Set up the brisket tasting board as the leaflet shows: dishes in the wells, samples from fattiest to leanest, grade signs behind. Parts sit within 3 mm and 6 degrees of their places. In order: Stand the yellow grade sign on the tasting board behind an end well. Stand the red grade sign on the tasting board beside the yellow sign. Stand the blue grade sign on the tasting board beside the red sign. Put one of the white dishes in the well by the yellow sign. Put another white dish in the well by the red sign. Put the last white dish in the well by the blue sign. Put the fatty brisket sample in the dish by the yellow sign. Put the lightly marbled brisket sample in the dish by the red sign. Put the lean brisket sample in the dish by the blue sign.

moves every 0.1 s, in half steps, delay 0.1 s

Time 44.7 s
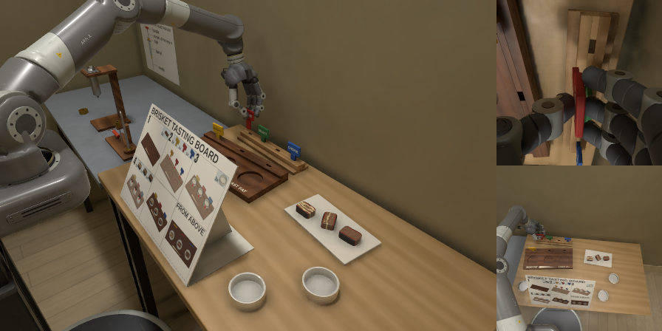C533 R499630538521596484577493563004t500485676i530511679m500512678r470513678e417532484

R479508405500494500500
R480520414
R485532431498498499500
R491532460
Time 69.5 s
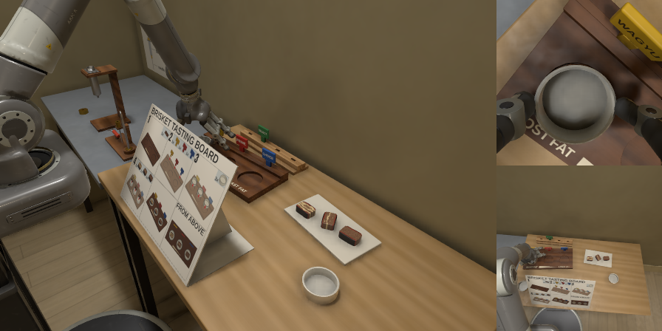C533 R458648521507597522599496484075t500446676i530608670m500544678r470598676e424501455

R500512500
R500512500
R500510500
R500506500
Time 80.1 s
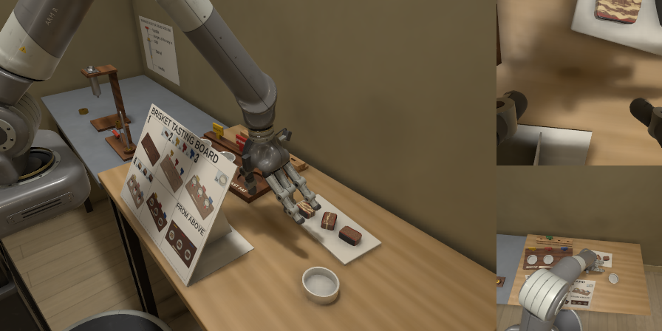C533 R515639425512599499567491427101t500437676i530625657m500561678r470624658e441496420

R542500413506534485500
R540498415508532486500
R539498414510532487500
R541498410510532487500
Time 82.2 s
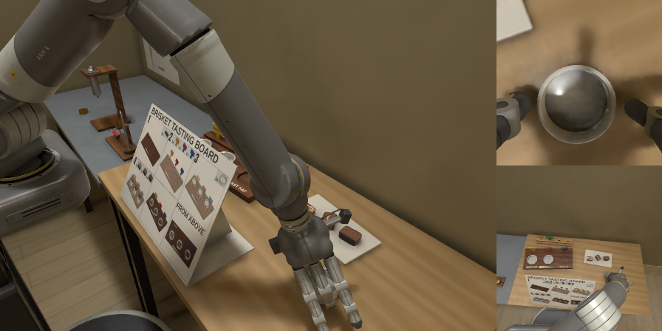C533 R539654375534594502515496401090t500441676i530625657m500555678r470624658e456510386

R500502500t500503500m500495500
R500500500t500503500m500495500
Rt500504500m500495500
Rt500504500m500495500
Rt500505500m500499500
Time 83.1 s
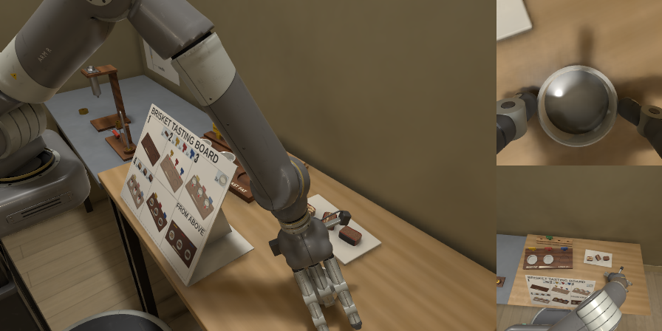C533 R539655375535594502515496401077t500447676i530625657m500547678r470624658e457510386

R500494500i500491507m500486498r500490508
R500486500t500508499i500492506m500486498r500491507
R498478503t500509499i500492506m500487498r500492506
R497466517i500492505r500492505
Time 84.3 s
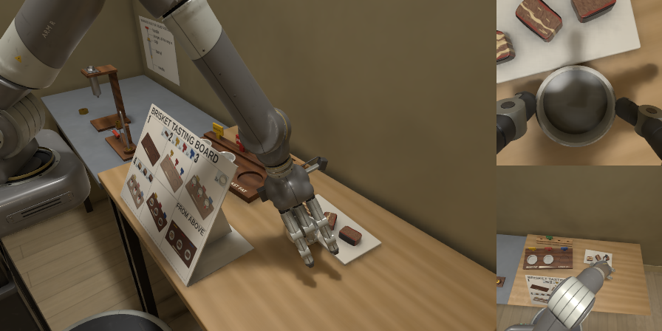C533 R532644409534594506528496404074t500447676i530598675m500545678r470601674e449500405

R470496603502486501500i500499500r500496502
R462494601502486501500
R459494599500484500500
R451496596500486500500i500498501r500498501
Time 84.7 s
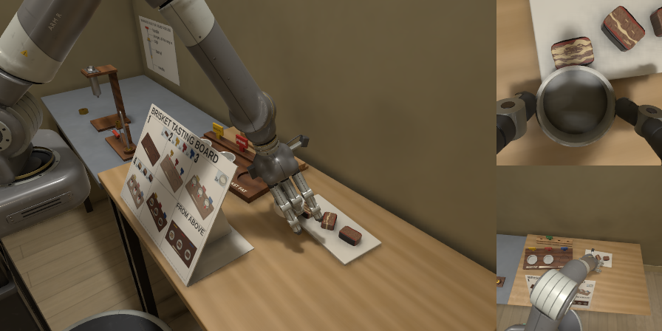C533 R525643432533594510538496408074t500447676i530597676m500545678r470596676e445498416

R447496594502486501500
R445494591502486501500
R443494590500488500500
R442498591500490500500
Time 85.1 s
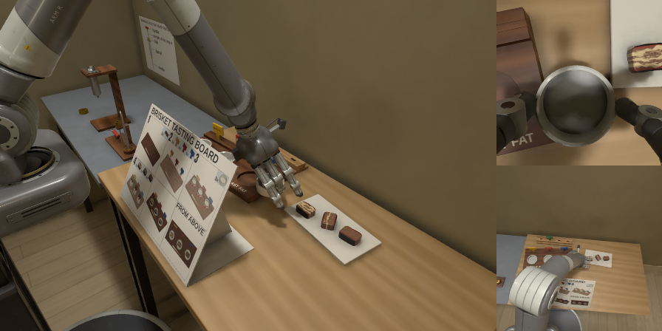C533 R514642453532594514548497412074t500447676i530595676m500545678r470595676e439496426

R445502591500490500500
R454516575500492500500
R464528558500494500500
R479526532
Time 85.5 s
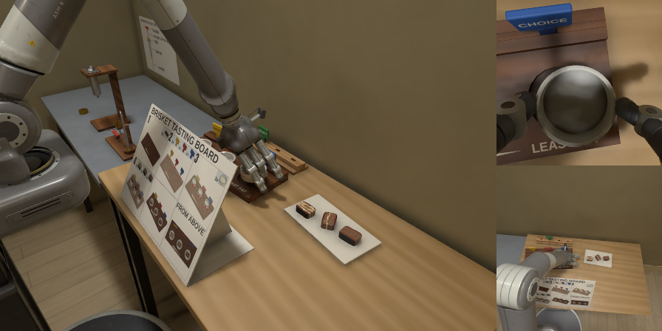C533 R503644471531594515553496415074t500447676i530595677m500545678r470595676e432496438

R494514510
R500506500
hold
hold
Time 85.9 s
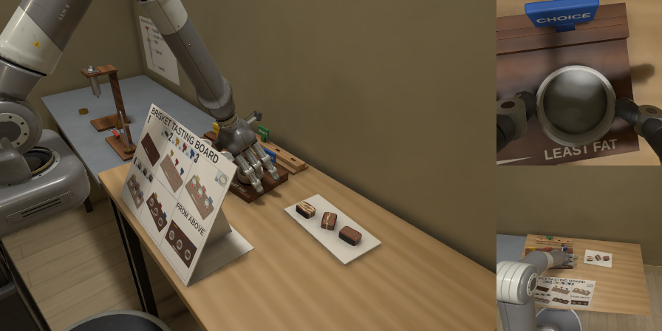C533 R501647474531594515554496416074t500447676i530595677m500545678r470595676e433498442

hold
hold
hold
R500502500
R499506497
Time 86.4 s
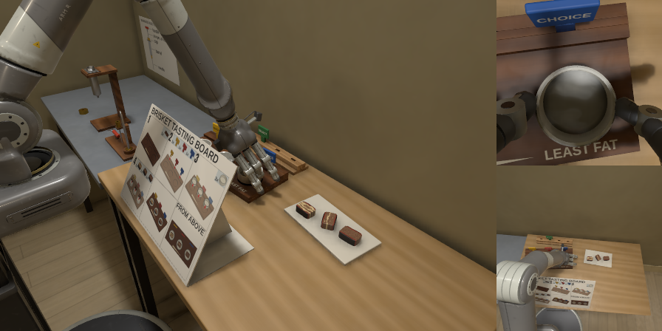C533 R501647474531594516554496416074t500447676i530595677m500545678r470595676e433498441

R499510497
R500512500
R502512501
R500510500
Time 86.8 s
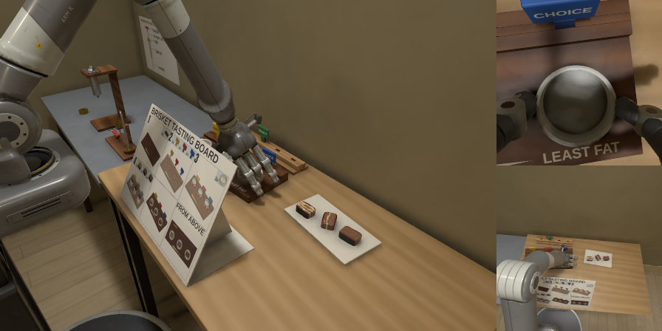C533 R501650474531594515554496416074t500447676i530595677m500545678r470595676e435499441

R498506499
hold
hold
Rt500506500m500490499
R500498500t500502500m500497500
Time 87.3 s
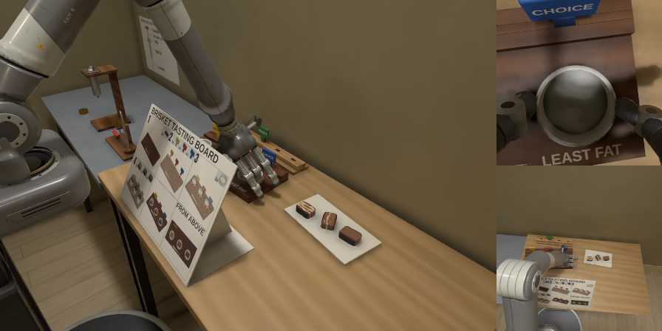C533 R501651473531594516554496416074t500447676i530595677m500545678r470595676e436500442

R500496500t500499500m500501500
R500492500t500498500m500502500
R500474500t500498500m500503500
R500460500t500497500m500504500
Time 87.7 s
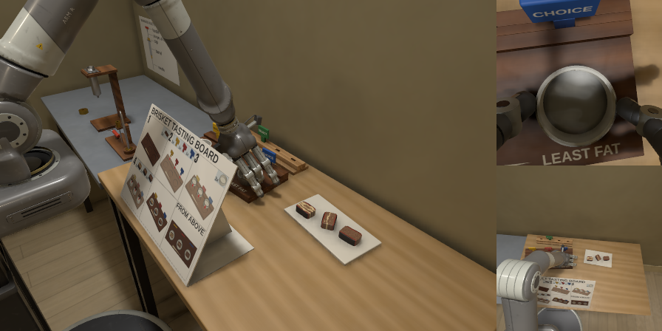C533 R501650473531594515554496416078t500446676i530595677m500547678r470595676e435500441

R500470500t500495500i500515492m500509500r500514492
Rt500498500i500522487r500520488
Ri500522486r500521487
Ri500515490r500516489
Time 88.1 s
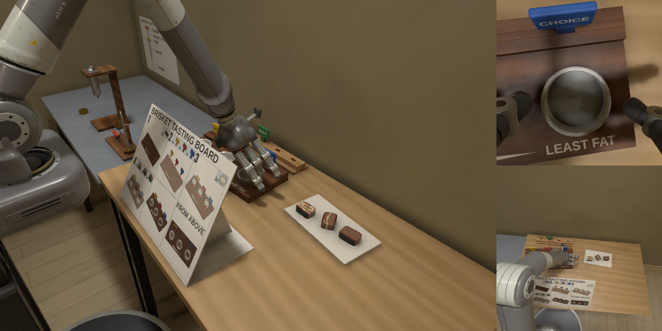C533 R501645474531594516554496416089t500443676i530610668m500555678r470609669e431497441

Ri500510492r500511491
Ri500506495r500507494
R500500500t500499500i500503497
Ri500504496r500503498
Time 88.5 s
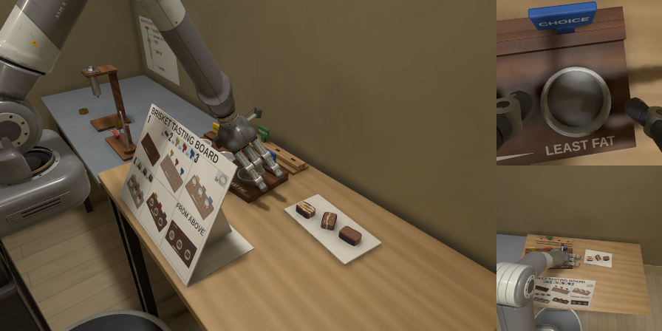C533 R501645474531594516554496416090t500442676i530622660m500556678r470623658e431497441

R506496494t500503500i500503497m500495500
R522486478499498502500t500509500
R542480460
R558484444497496501500t500504500m500495500
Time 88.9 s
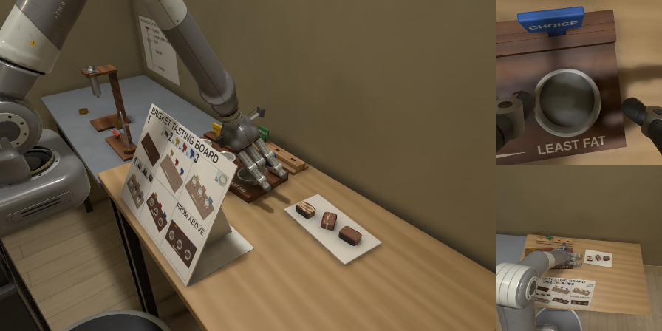C533 R504643470530594515555496416083t500446676i530621660m500552678r470625657e432496439

R566490439496496500500t500503500m500495500e534508457
R567492437494496499500m500498500e534510462
R568492435494496499500t500505499i500501499m500494499r500498502e533512468
R568492435494494503500t500500499i500503497m500498500r500499500e535516472
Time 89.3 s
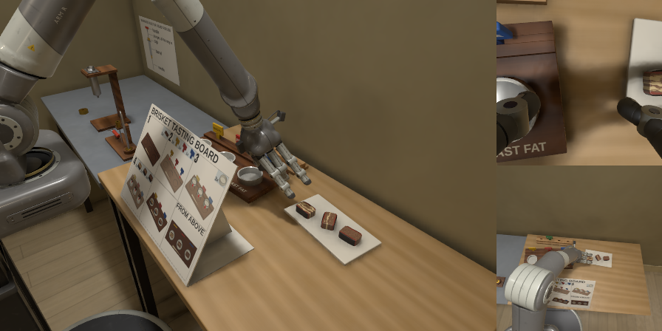C533 R519640457530595513557493418075t500450676i530621660m500548678r470625657e438497431

R571494435494494510500t500503499i500502498m500493499r500499501e542526476
R572496436494494518500t500499500i500505496m500501500r500501499e551536476
R566504439495496520500r500504496e555544477
R553518450496498514500r500503497e549544480
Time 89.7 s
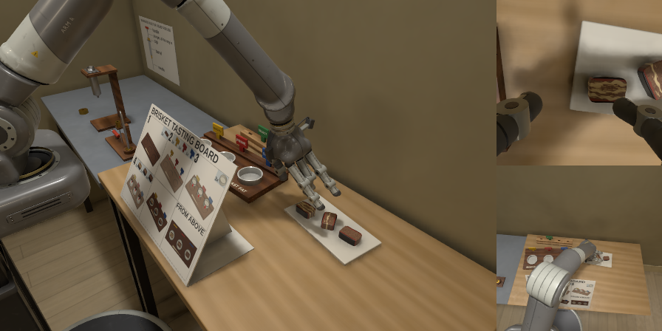C533 R534639442520597510561495421069t500452676i530622660m500544678r470622659e448503425

R536526466497498505500
R518520485r500504497
R504510498
Rr500502498
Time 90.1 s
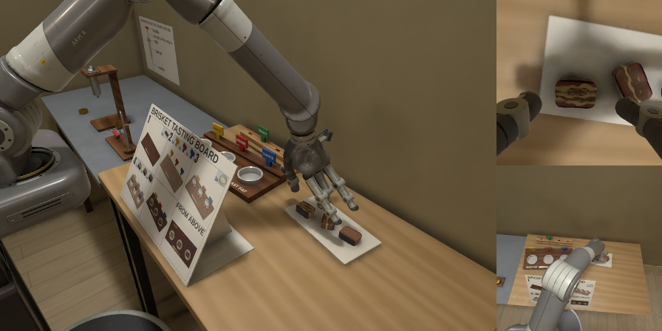C533 R540644436515598508563497422072t500451676i530625657m500546678r470624658e456510422

hold
hold
R499518502500502500500t500505500m500495500
R499536502500504500500
R499542502t500505500
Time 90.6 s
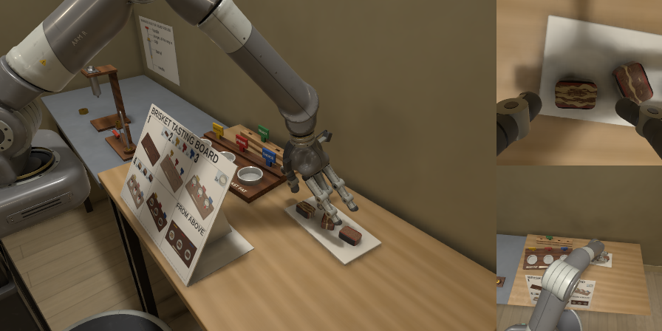C533 R540646436516598508562497422071t500451676i530625657m500546678r470625657e456511422

R500534500t500505500m500495500
R498524499t500505500m500495500
R498514499t500505500m500495500
R500506500t500505500m500495500
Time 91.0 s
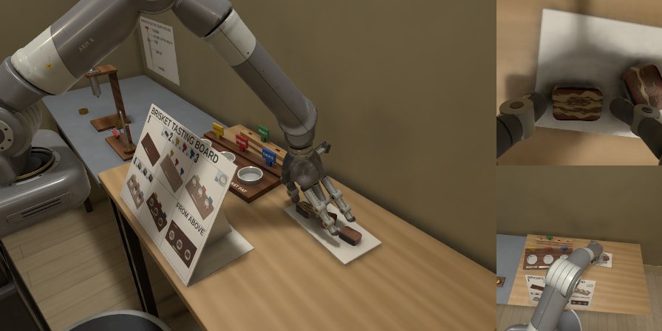C533 R540653436516598508561497421059t500457676i530625657m500540678r470625657e459515423

Rt500505500m500495500
Rt500505500m500495500
Rt500505500m500495500
Rt500501500m500498500
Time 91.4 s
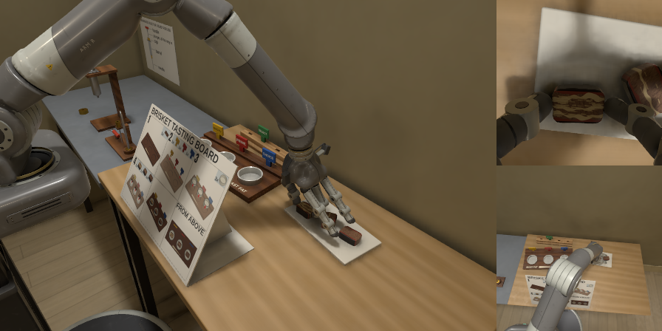C533 R540654436516598508561497421048t500463676i530625657m500534678r470625657e460516423

Rt500503499i500497503m500494499r500496504
Ri500493506r500493506
R500498500t500505499i500493506m500493498r500493506
R500494500i500493506r500493506
R500486500i500493505r500493505
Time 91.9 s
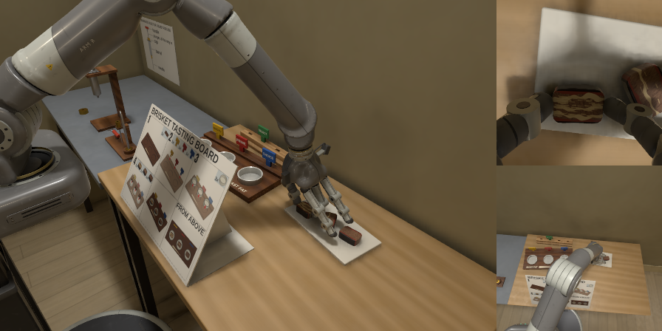C533 R540654436516598508561497421047t500463676i530619662m500533678r470618662e460516423

R496478502m500494499
R488468512
R473460526i500496503r500496502
R451464548i500495503r500495503
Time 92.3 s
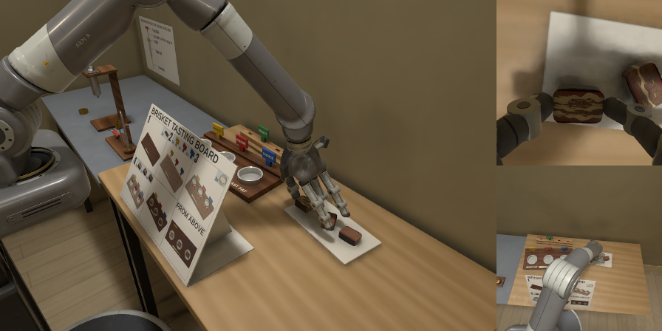C533 R538648438516598508561497421046t500463676i530612667m500533678r470612667e457513423

R433476567499498502500r500495503
R425486577
R425490577500496500500i500497501r500497502
R425492577
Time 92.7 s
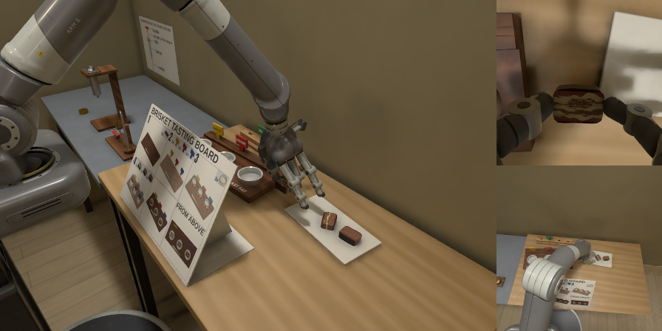C533 R524643453516598508562497422046t500463676i530607670m500533678r470607670e447505430

R425494577
R425494577499496502500
R424494578
R423494576502496501500
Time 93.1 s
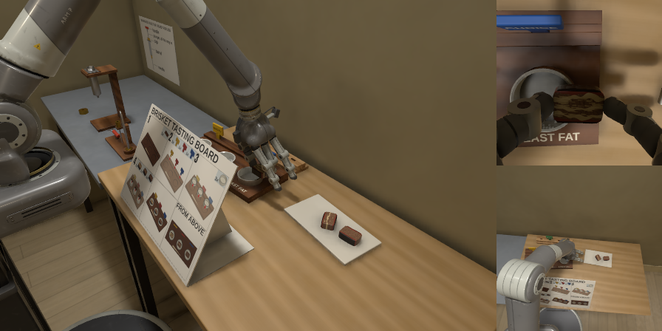C533 R507642470515598508564497423046t500463676i530605671m500533678r470605671e437500439

R425492577502496501500
R425492577
R423494576499496502500
R423494576
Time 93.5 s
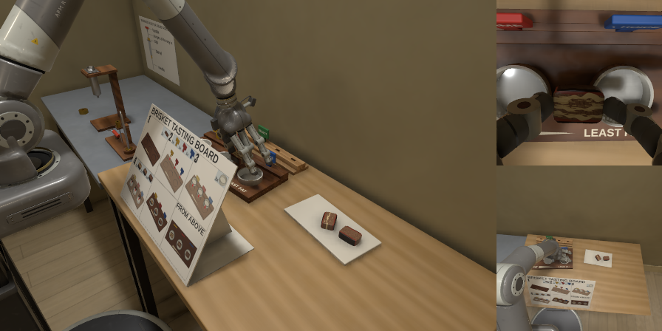C533 R490640487515598509566497425046t500463676i530605671m500533678r470605671e426497447

R425492577500496500500e452496530
R425492577e453498528
R425494577500498500500e452502530
R425496577500498500500
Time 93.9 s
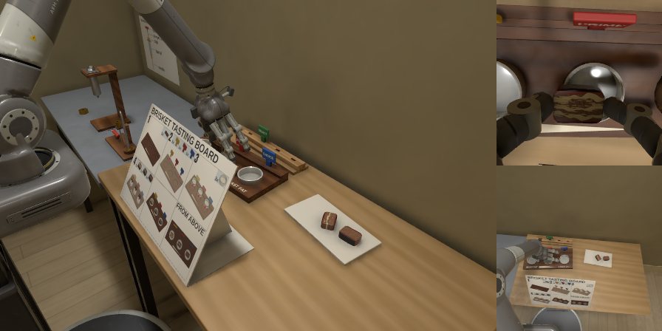C533 R473639504515598509567497426046t500463676i530605671m500533678r470605671e415496454

R426500575500496500500
R437514565
R450528550
R473528526
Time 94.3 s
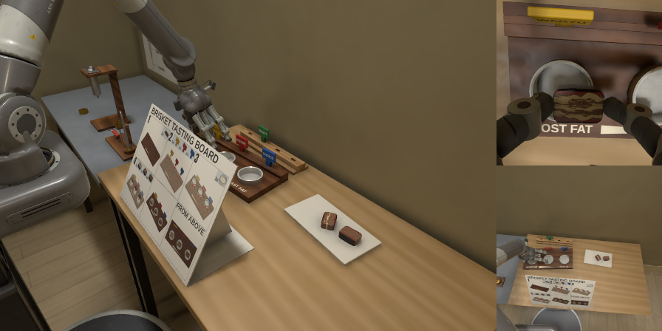C533 R459641519515598509569497427046t500463676i530605671m500533678r470605671e405499462

R492516509
hold
hold
R501500498
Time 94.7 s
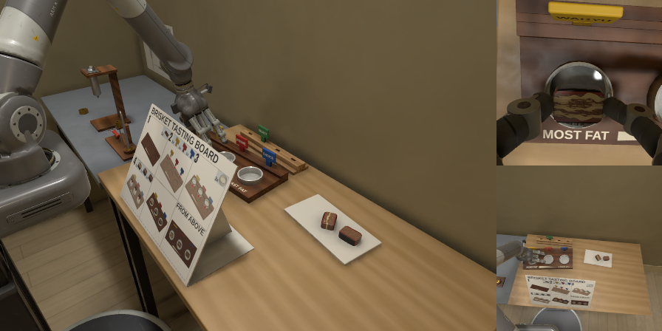C533 R456644522515598510569497427046t500463676i530605671m500533678r470605671e404501466

hold
hold
hold
R500504500
R500508500
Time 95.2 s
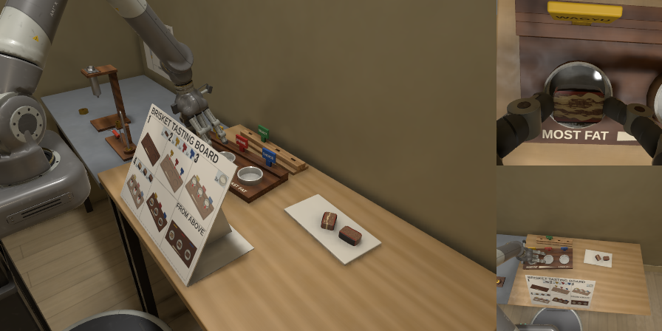C533 R456644521515598510569497427046t500463676i530605671m500533678r470605671e404501465

R502512501
R502512501
R500508500
R498504499
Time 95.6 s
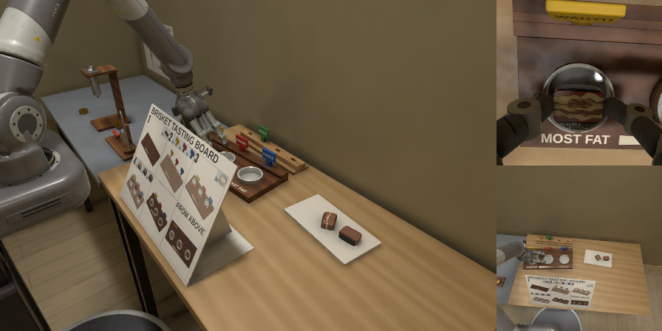C533 R457646522515598510569497427046t500463676i530605671m500533678r470605671e405503467

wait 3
R500498500t500502500m500497500
Rt500501500m500499500
R500496500t500498500m500501500
Rt500497500m500503500
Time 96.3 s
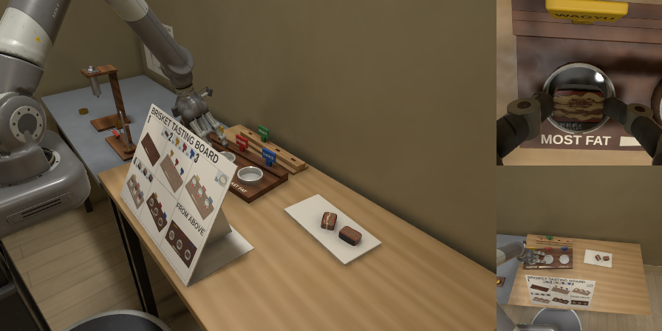C533 R456647522515598510569497427047t500463676i530605671m500534678r470605671e405503467

R501494498t500496500m500504500
R501492498t500493500i500506497m500507500r500505497
R500490500t500495500i500511493r500512492
R500490500i500515490r500515489
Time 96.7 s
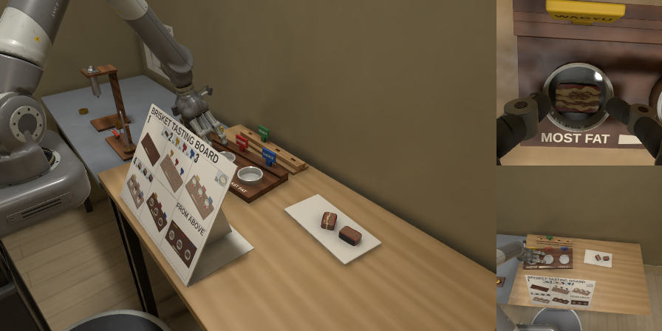C533 R457645521515598510569497427055t500459676i530606670m500538678r470606671e405502466

R500492500i500512491r500513490
Ri500509493r500509493
Ri500505496r500505496
Ri500503497r500503498
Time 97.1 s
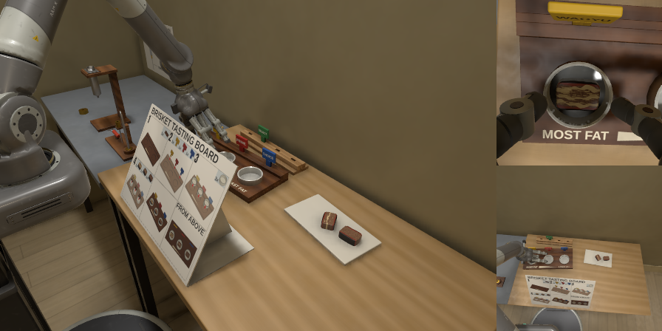C533 R456644521515598510569497427062t500456676i530621660m500542678r470622659e404501465

hold
Ri500501499
R505498496t500496500m500504500
R522488478500504500500t500495500m500505500r500501499
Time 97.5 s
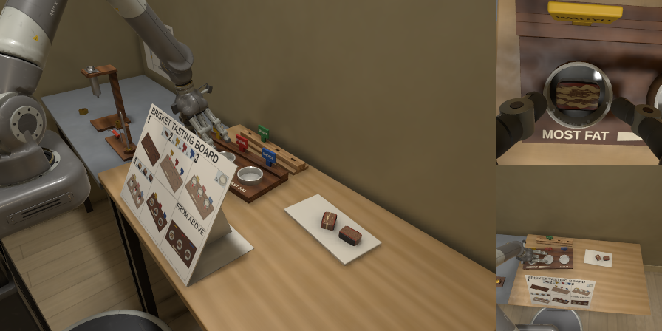C533 R457644521515598510569497427062t500456676i530624657m500542678r470623658e404501465

R544480456502510501500r500502498
R564482438504516500500
R573492427504520500500
R577496424507524500500
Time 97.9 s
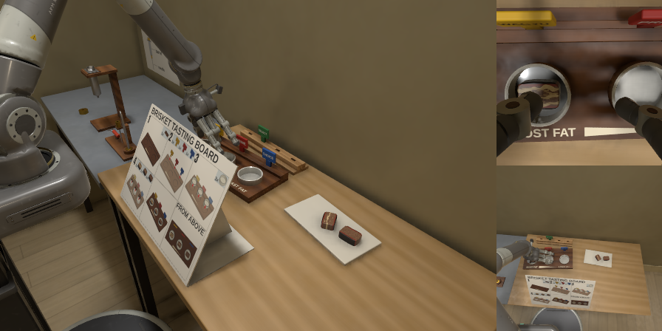C533 R467641511515598510562499421071t500452676i530625657m500546678r470623659e408499461

R578498423508526498500
R579496421510526494500
R577498420512528495500
R578498423510530494500
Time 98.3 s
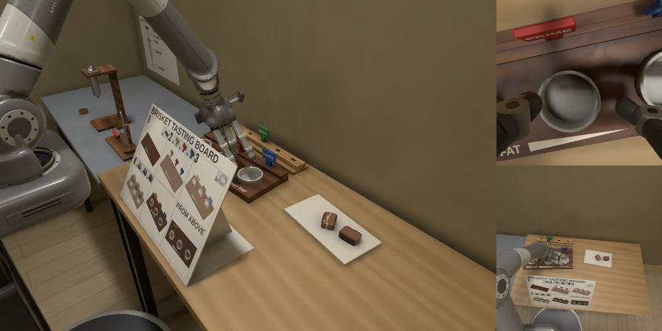C533 R484640494520597514545503411071t500452676i530625657m500546678r470623659e417496452

R578498423509532496500
R577498424506532497500
R578498423506532497500
R577496424503532499500e537508476
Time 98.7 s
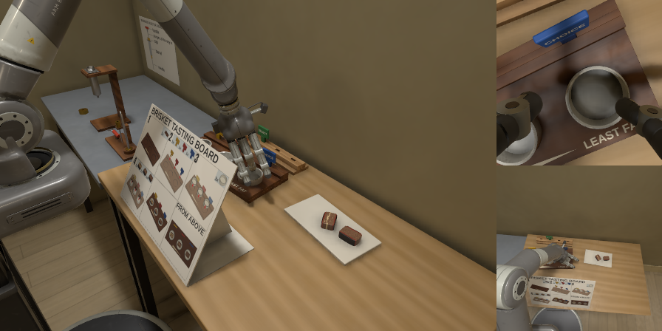C533 R502640477526596515523509403071t500452676i530625657m500546678r470623659e426496444

R578496423501532503500e535514488
R579498424497532505500e533524503
R578498425494532506500
R578498425493532508500
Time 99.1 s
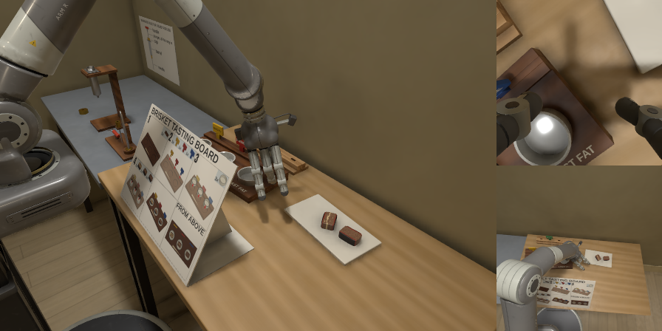C533 R521639457525597507495508400071t500452676i530625657m500546678r470623659e436501441

R578498425492532509500
R581498425490530508500
R580498426490528508500
R578500425493524508500
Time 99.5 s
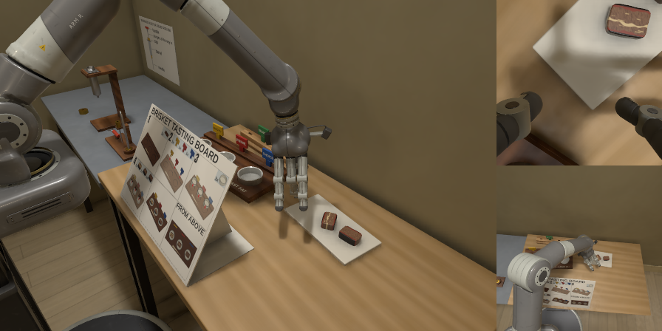C533 R536639442519598497474502403071t500452676i530625657m500546678r470623659e444508444

R577504424494522506500
R566518434496516502500
R552530451498512499500
R527526474
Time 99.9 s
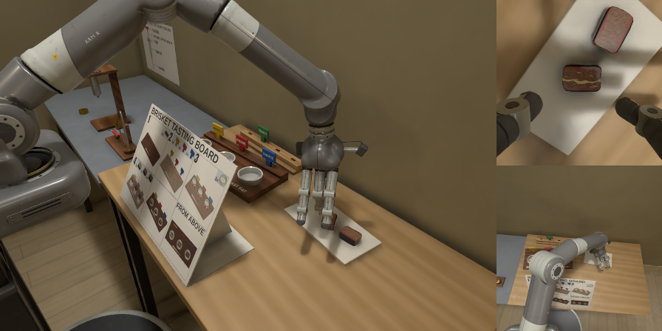C533 R552641427514599491460497408071t500452676i530625657m500546678r470623659e456521441

R507514492
hold
hold
hold
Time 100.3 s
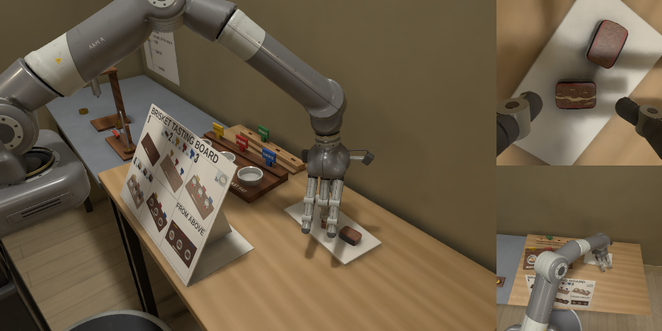C533 R554644425515598490458497409071t500452676i530625657m500546678r470623659e459525440

hold
R498520503500496500500t500505500m500495500r500502498
R498538503500494500500
R499542502t500505500m500495500
R500534500498498499500t500505500m500495500
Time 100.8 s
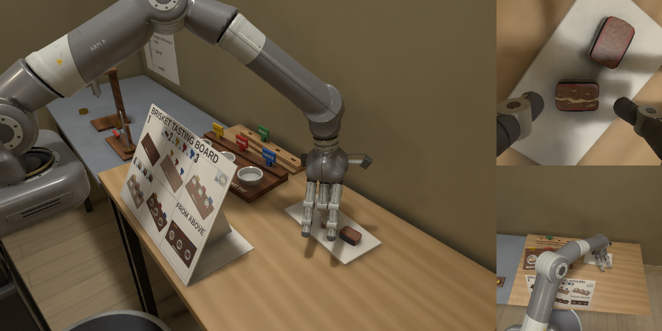C533 R553648425515598491461497408066t500454676i530625657m500543678r470622659e460527440

R497524501t500505500m500495500
R499514502t500505500m500495500
Rt500505500m500494500
Rt500505500m500494500
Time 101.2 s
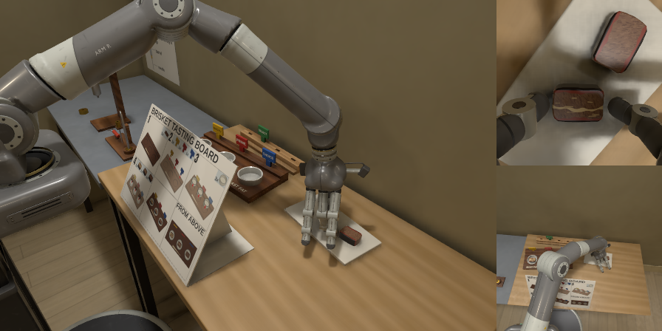C533 R553654426515598490461497408056t500459676i530625657m500538678r470622660e462530441

R500500500t500505500m500494500
Rt500506500m500494500
Rt500503499i500498501m500495498r500502498
Rt500503499i500493506m500493498r500498501
Ri500493506r500496503
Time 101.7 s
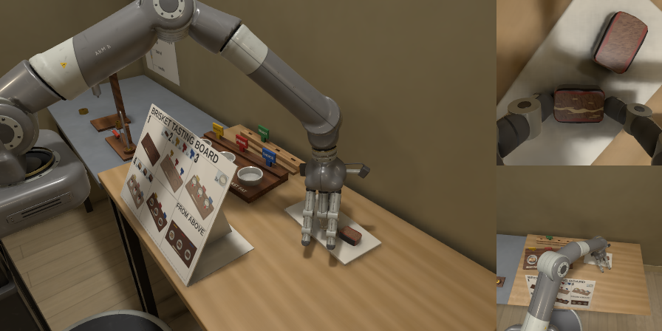C533 R553654425515598490461497408047t500463676i530623658m500533678r470621660e462531441

R500498500t500505499i500493505m500493499r500496503
R500494500i500492506r500498501
R500486500i500492506
R496478502
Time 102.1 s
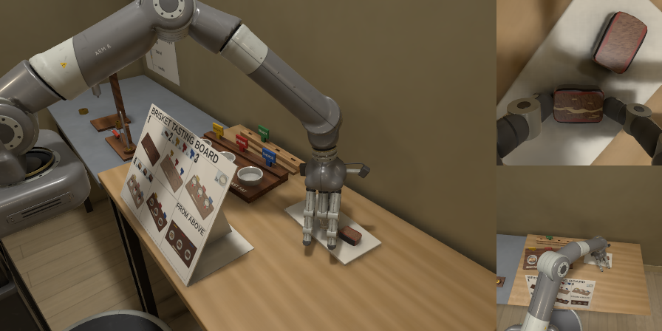C533 R554654425515598490461497408046t500463676i530615664m500533678r470612667e462530441

R486466513502494501500i500493505r500504497
R473460526503488499500e473452496
R449464547503480495500e456434500
R429474565507474492500
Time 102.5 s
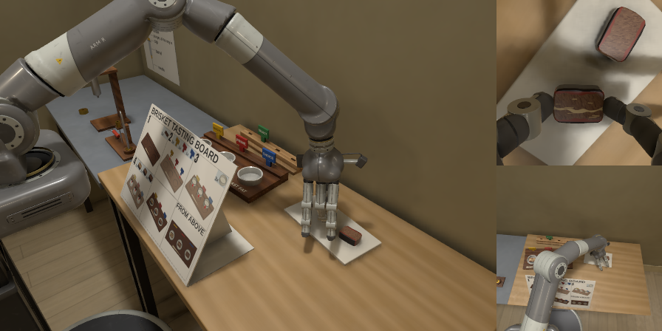C533 R551647428516598492466498406046t500464676i530608670m500533678r470610669e458524441

R421484572508468491500
R423490568506466490500
R426492568506466490500
R428494567506466490500
